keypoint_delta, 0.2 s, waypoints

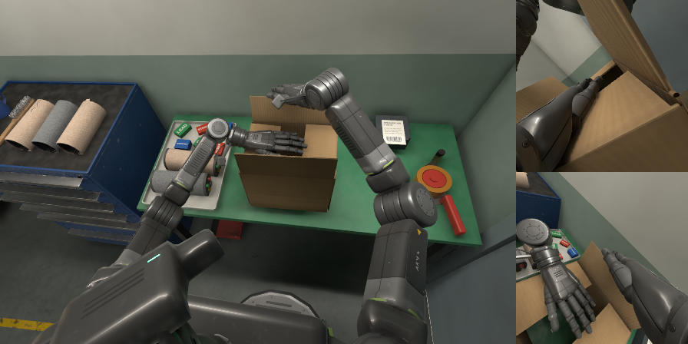R 15 616 568, -17 99 2, -33 -7 94, 30, tips 56 104 74, 26 143 97, 4 154 102, -18 145 98, -40 123 85. L -23 776 532, 47 88 -5, -87 47 13, 30, tips 56 -104 74, 27 -144 96, 5 -154 101, -18 -145 97, -40 -123 85. Base. Camera 945, -10 84 53, 99 12 0

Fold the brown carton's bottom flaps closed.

R477506521489497503499499497t500500500i500500500m500500500r500500500l500499501 L498513500511496494502497496t498499500i500500500m499503504r500500500l500500500 B500500500
